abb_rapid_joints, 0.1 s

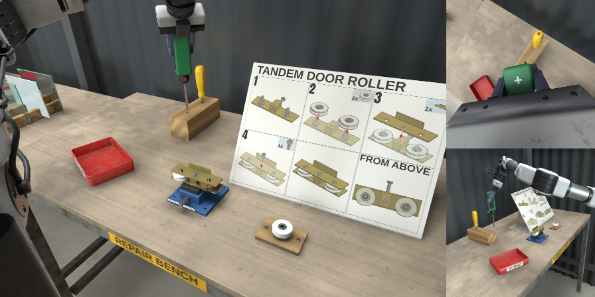R joints -33 110 84 87 100 90 105, 874 -78 1130, 47 20 -86, 37 -93 -1, 42. Torso joints 659. Base. Camera 43 -295 1338, 84 12 -53, 11 -99 -4
MoveAbsJ [-33.1,109.8,83.6,86.6,100.5,90.3,104.8], vmax, fine, tool0;
g_MoveTo 41.9;
Set_torso [659.4];
Set_base [0.0,0.0,0.0];

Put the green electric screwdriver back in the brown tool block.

MoveAbsJ [-29.6,108.4,86.0,77.3,102.2,87.3,110.6], vmax, fine, tool0;
g_MoveTo 32.0;
Set_base [-0.2,0.0,0.0];
